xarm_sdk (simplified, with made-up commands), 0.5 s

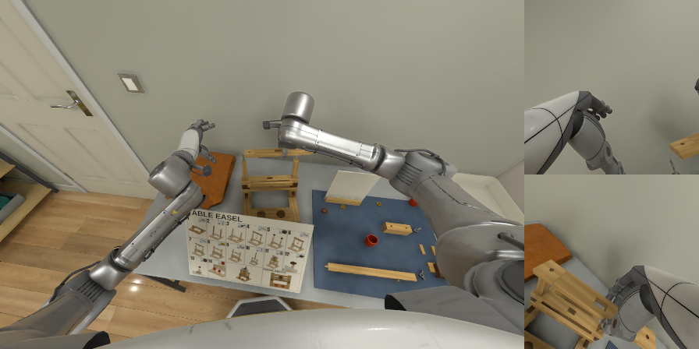R 647 -145 308, -16 -1 -99, 98 -7 -16, 29, tips 15 28 134, 25 72 135, 6 72 134, -11 47 60. L 652 112 363, 59 -36 -72, -78 -6 -62, 104, tips 9 10 133, 25 -112 135, 6 -113 135, -11 -113 131. Base. Camera 132 -8 825, 62 -7 -79, -11 -99 0
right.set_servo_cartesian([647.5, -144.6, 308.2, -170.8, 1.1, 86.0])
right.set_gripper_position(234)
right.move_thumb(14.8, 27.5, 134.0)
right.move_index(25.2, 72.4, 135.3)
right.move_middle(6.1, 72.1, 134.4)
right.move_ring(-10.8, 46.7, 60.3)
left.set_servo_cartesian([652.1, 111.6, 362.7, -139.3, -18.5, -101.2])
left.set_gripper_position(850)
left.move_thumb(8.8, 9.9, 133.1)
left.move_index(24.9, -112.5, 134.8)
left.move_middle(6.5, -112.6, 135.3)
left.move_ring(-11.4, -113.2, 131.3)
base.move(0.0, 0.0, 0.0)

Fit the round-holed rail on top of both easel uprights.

right.set_servo_cartesian([670.4, -117.3, 295.5, -170.1, 0.3, 87.0])
right.set_gripper_position(114)
right.move_thumb(13.8, 49.6, 127.0)
right.move_index(24.6, 61.1, 132.4)
right.move_middle(6.1, 62.1, 131.4)
right.move_ring(-10.8, 46.8, 60.3)
left.set_servo_cartesian([651.5, 111.6, 362.9, -139.2, -18.5, -101.3])
